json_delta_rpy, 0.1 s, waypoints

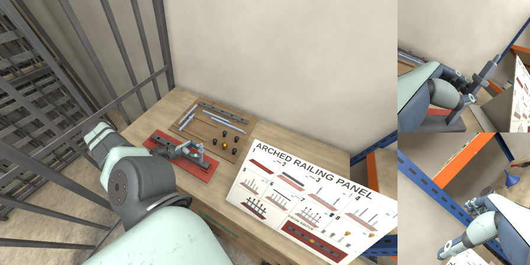R 444 -310 430, 53 85 1, 84 -52 -13, 81, tips 13 -10 103, 18 89 104, 3 90 105, -11 90 102. L 304 333 113, 38 -92 2, -91 -38 -15, 7, tips 13 -26 105, 19 -46 105, 4 -45 105, -11 -42 102. Base. Head 54 52. Camera 96 62 687, 36 50 -78, 81 -59 0

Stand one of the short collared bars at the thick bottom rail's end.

{"right": {"position": {"x": 0.4, "y": -0.8, "z": -0.3}}, "left": {"position": {"x": -0.7, "y": -0.1, "z": -4.4}, "rotation": {"roll": 0.2, "pitch": 1.1, "yaw": -0.5}, "grip": 0.00, "thumb": {"thumb_x": 0.0, "thumb_y": -15.9, "thumb_z": -5.1}, "index": {"index_x": -1.7, "index_y": 8.5, "index_z": -2.9}, "middle": {"middle_x": -0.8, "middle_y": 1.6, "middle_z": -0.5}, "ring": {"ring_x": 0.7, "ring_y": 3.6, "ring_z": -1.8}}, "base": {"forward": -0.3, "left": 0.4, "turn_left": 0.0}, "head": {"pan": -0.3, "tilt": 0.0}}
